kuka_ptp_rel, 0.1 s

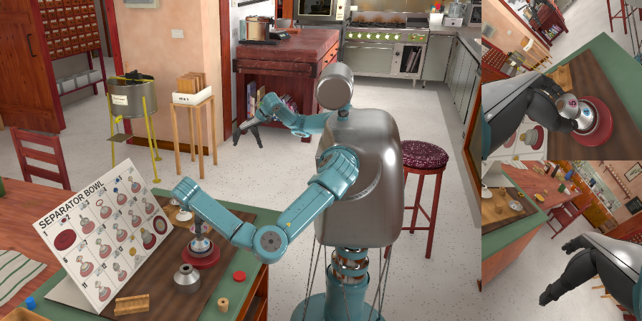R joints 62 43 -35 128 47 -109 52, 486 -219 1011, 0 0 -100, 100 0 0, 96, tips 15 -12 123, 21 106 124, 4 106 125. L joints 51 50 -20 90 90 -94 -52, 502 321 937, 0 0 -100, -27 96 0, 59, tips 15 -10 125, 21 -84 126, 4 -84 126. Torso joints 262. Base. Camera 54 1303 1697, 26 -86 -44, -96 -29 -1

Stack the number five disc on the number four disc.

L: PTP_REL {A1 0.40, A2 -0.33, A3 -0.09, A4 -0.93, A5 0.66, A6 -0.76, A7 -2.24}
L: GRIP(44.4)
